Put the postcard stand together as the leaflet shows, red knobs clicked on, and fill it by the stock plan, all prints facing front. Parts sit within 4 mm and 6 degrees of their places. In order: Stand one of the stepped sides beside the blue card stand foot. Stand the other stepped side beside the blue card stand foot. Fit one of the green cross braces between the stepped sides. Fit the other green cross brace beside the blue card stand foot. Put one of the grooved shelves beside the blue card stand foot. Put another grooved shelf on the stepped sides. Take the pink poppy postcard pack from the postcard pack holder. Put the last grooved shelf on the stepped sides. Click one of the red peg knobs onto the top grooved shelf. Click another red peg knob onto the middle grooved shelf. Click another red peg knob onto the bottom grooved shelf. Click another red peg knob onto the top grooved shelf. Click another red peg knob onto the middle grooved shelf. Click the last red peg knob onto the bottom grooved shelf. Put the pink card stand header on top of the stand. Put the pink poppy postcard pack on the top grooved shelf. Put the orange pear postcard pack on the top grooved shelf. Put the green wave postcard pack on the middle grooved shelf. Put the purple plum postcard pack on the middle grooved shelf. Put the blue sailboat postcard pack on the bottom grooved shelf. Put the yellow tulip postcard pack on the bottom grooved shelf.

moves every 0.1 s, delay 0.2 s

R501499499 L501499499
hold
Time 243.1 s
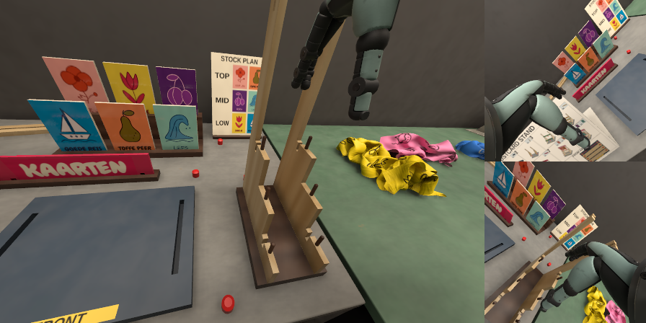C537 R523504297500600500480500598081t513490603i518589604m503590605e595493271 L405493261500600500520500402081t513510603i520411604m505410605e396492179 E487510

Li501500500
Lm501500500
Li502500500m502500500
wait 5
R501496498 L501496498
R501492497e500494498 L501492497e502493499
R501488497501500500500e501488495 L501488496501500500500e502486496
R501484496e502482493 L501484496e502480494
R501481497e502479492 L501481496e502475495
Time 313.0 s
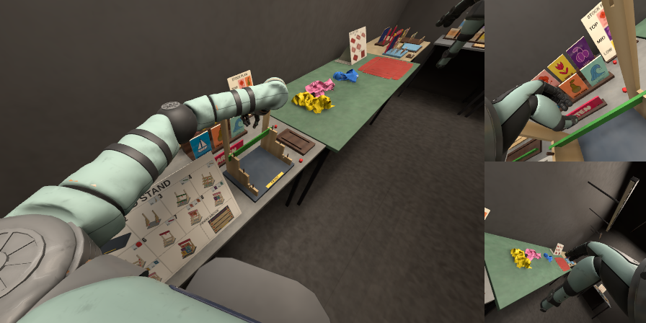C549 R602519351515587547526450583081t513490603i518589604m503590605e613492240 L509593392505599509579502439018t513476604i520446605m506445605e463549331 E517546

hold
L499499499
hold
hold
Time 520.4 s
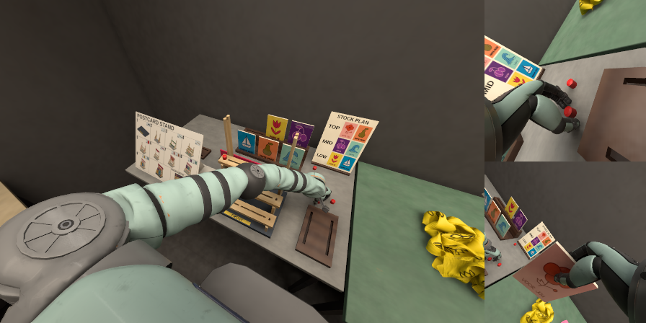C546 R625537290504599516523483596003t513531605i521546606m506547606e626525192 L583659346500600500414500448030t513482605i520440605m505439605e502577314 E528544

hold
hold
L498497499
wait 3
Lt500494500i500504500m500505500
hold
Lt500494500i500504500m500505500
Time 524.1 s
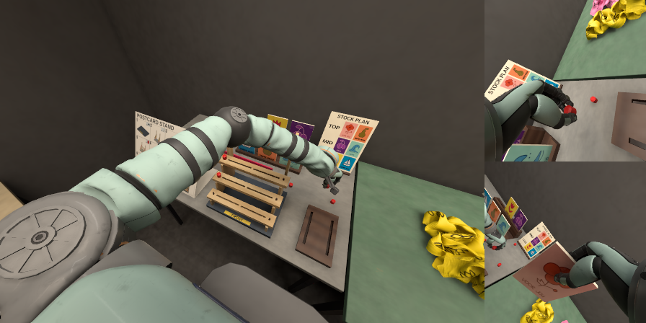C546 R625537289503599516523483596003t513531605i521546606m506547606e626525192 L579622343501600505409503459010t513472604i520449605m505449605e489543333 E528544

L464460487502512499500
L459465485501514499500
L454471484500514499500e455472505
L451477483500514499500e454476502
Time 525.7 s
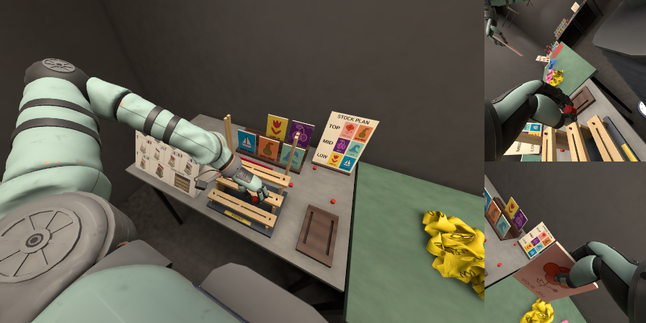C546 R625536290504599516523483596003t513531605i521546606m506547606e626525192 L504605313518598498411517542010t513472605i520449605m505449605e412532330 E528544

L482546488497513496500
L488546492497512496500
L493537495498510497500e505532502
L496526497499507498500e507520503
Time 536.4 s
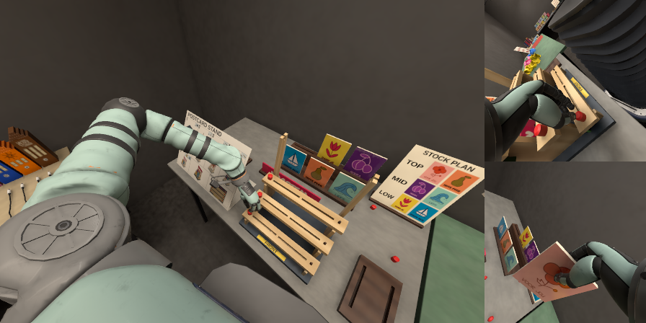C546 R625537289504599516523483596003t513531605i521546606m506547606e626525192 L505630325500600500426500567012t513473604i520449605m505448605e430545339 E528544

hold
hold
B500500499
B495494490
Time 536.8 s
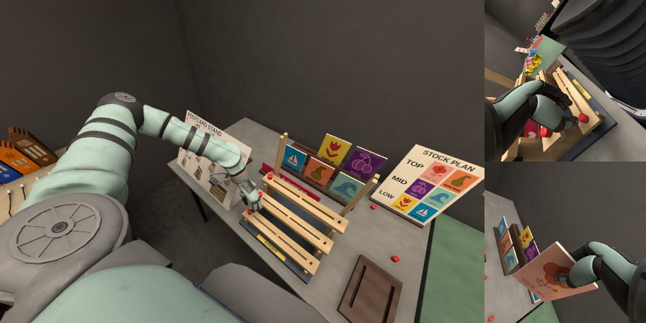C546 R625537289504599516523483596003t513531605i521546606m506547606e626525192 L505629325500600500426500567021t513478604i520444605m505443605e430544339 E528544

B485485473
B475477457
B469471446
B467468441
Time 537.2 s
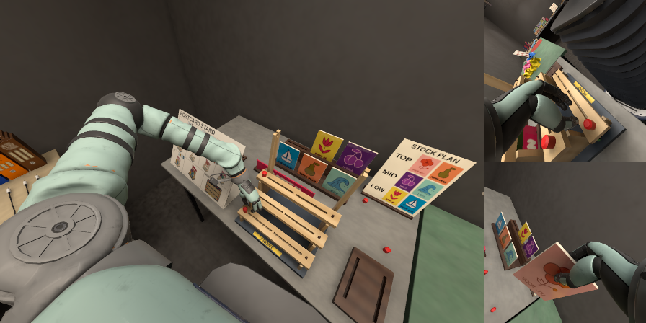C547 R625536288504599515523484596003t513531605i521546606m506547606e627524187 L506630323501600499426501567022t513478604i520444605m505443605e431544335 E528544

B468470444
B474475453
B483483468
B493492485
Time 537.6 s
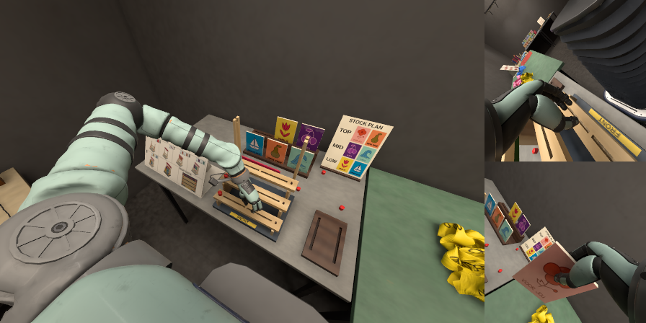C546 R625537290503598517523482596003t513531605i521546606m506547606e624525195 L505628326500600501426499567022t513478604i520444605m505443605e428544342 E528544

B499493488
B501483474
B500471457
B498463446
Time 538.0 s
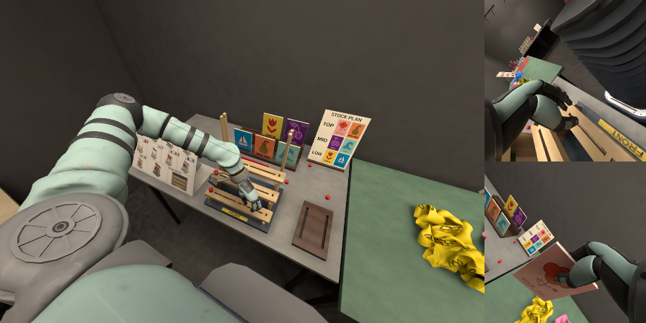C547 R625536290505599516523484596003t513531605i521546606m506547606e630525190 L507630324501600499426501567022t513478604i520444605m505443605e433544337 E528544

B498460442
B498463446
B499470456
B500482472
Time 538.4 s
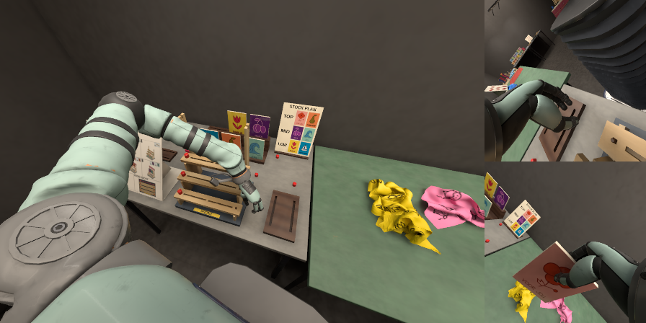C546 R625537289503599517523483596003t513531605i521546606m506547606e623525192 L504629325500600500426499567022t513478604i520444605m505443605e427544340 E528544

hold
hold
hold
hold
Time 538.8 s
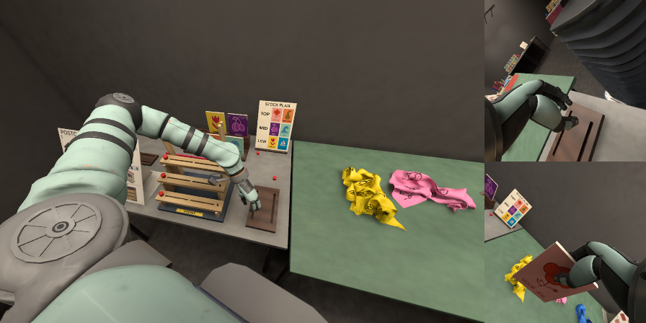C546 R624536290504599516523483596003t513531605i521546606m506547606e626525193 L504629325500600500426500567022t513478604i520444605m505443605e429544339 E528544

hold
hold
hold
hold
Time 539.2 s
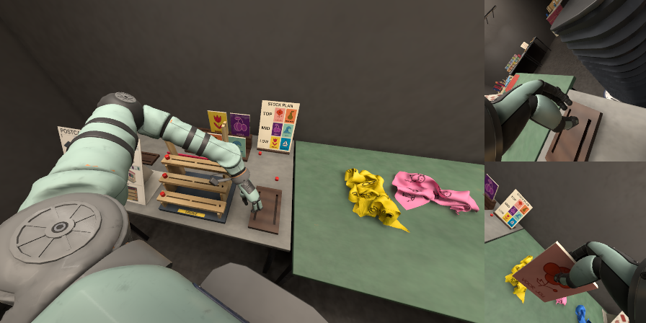C546 R625537289503599516523483596003t513531605i521546606m506547606e626525192 L505629325500600500426500567022t513478604i520444605m505443605e430544340 E528544

hold
L499492500501495501500t500504500i500496500m500496500
L503486500502490502500
L509490500502486503500
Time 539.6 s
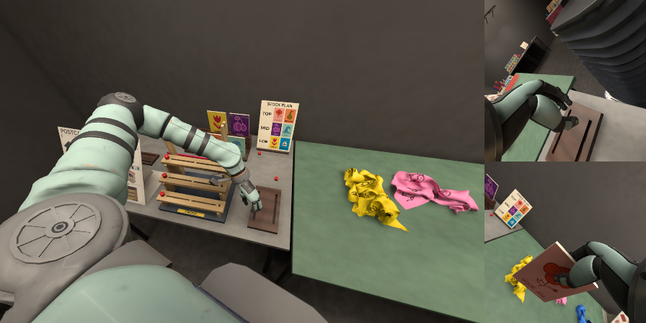C546 R625536289504599516523483596003t513531605i521546606m506547606e627525192 L506628324499600501424499565023t513478604i520443605m505443605e430543339 E528544

L514497501503484503500
L518501504503483502500
Re501502501 L519502508502482502500e534479504
L519500513502483501500e535479502
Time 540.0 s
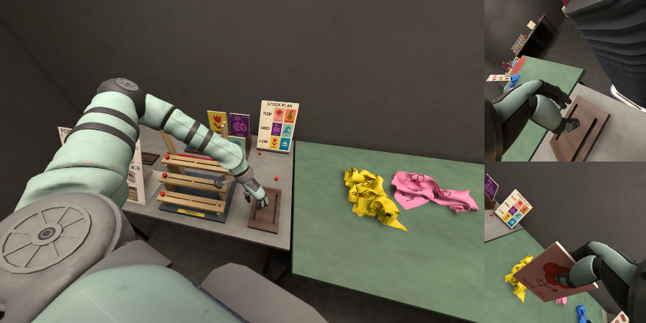C546 R625537290504599516523483596003t513531605i521546606m506547606e626525192 L511626326495600504411494545029t513481604i520440605m505439605e437535341 E528544

L520499518502483500500e524491502
Re500499501 L521500523502482499500e512507502
L521500529502482499500e506515503
Re500501501 L520503535501482499500e509516502
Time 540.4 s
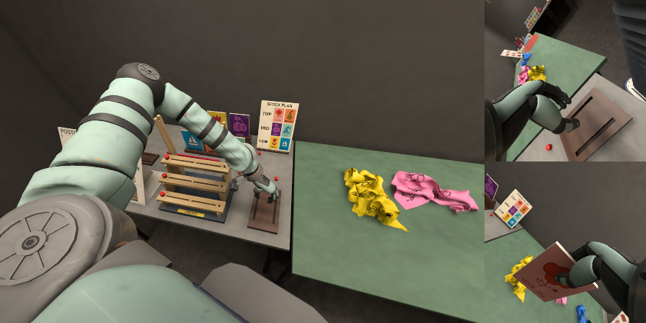C546 R625537289504599516523483596003t513531605i521546606m506547606e626525192 L521627334493600505402492520029t513482604i520440605m505439605e448531341 E528544

L519506540501482498500e513514502
L519510542501482498500
L518515543501481498500
L516518544501481497500
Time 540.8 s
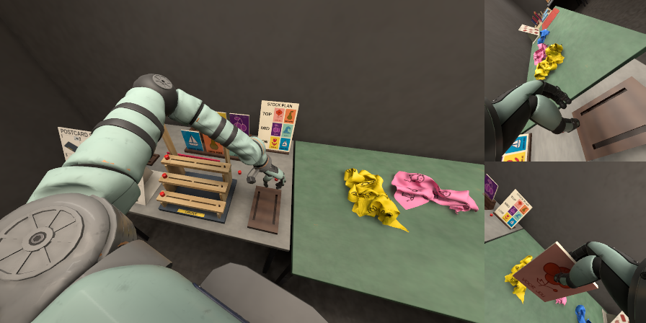C546 R625537290504599516523483596003t513531605i521546606m506547606e626525192 L530631351494600504400494493029t513482604i520440605m505439605e454538342 E528544

L514519543501482497500
L512521539500482497500
L510521534500482497500
L507519526500482497500
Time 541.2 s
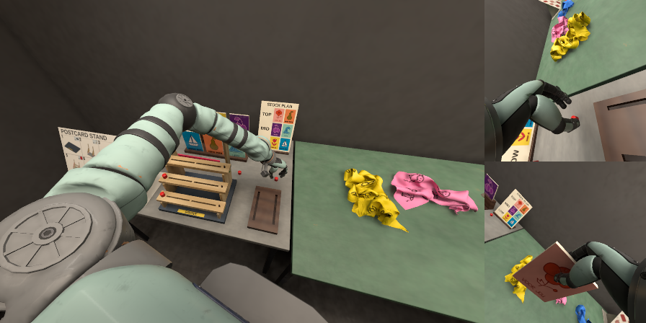C546 R625537289504599516523483596003t513531605i521546606m506547606e626525191 L537640369496600502406497466029t513482604i520440605m505439605e462549342 E528544

L504516519500483498500e516518495
L501511511500487498500e511512497
L499506505500491498500
L499502501500495499500
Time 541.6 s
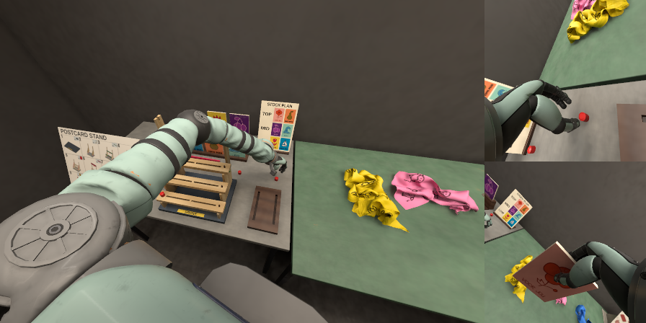C546 R625537289504599516523483596003t513531605i521546606m506547606e626524191 L540646377499600500417500445029t513482604i520440605m505439605e469556340 E528544

hold
hold
hold
hold
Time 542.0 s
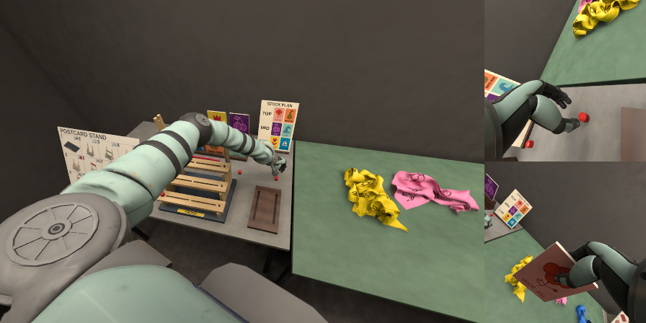C546 R625536289504599516523483596003t513531605i521546606m506547606e626524191 L540647378500600500419500441029t513482604i520440605m505439605e469558340 E528544

hold
L498498499
L497498498
hold
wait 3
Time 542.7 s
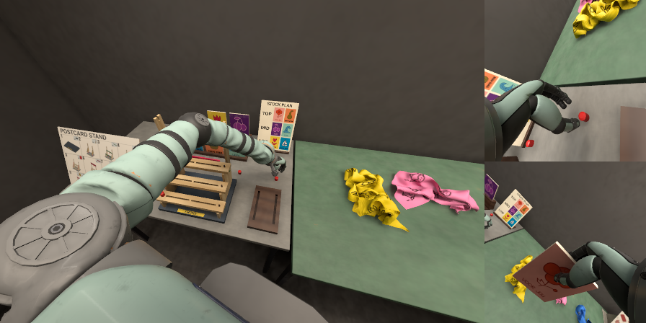C546 R625536289504599516523483596003t513531605i521546606m506547606e626524191 L540647378500600500419500441029t513482604i520440605m505439605e468558340 E528544

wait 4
L500506499
L501514499
L500517498
L499516499
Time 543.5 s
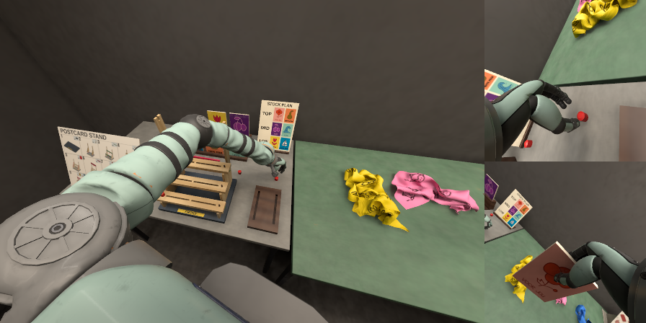C546 R625536289504599516523483596003t513531605i521546606m506547606e626524192 L541650378500600500419500441029t513482604i520440605m505439605e470560339 E528544

L499514499
L499511499500499500500
L499506499
L498501499500500500500
